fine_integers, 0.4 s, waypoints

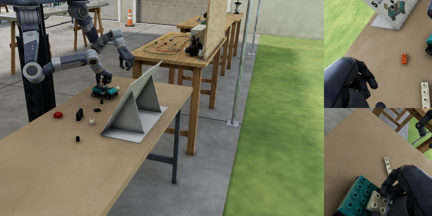R 399 -23 51, 0 -1 -100, -1 100 -1, 16, tips 17 25 106, 17 68 108, 6 45 63, -10 43 56, -22 42 51. L 443 172 113, 0 0 -100, -92 39 0, 13, tips 17 -27 107, 17 -67 108, 6 -43 74, -10 -40 66, -21 -39 59. Base. Camera 1378 -1465 684, -35 85 -40, 92 40 4
39897,-2303,5051,99,-31394,142,1598,1721,2523,10640,1715,6759,10773,602,4482,6267,-1038,4282,5588,-2220,4174,5086,44276,17164,11268,-17335,26165,-48,1311,1702,-2686,10666,1741,-6662,10771,617,-4331,7446,-994,-3976,6615,-2085,-3903,5941,0,0,0

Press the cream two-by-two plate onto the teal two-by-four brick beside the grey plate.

39940,-2352,6125,99,-31392,104,2209,1693,2147,10625,1608,7210,10777,601,4484,6258,-988,4154,5576,-2184,4174,5082,44282,17160,11283,-17334,26166,-46,1269,1706,-2675,10669,1669,-6658,10786,612,-4364,7387,-1008,-3984,6547,-2116,-3904,5980,-1,2,2
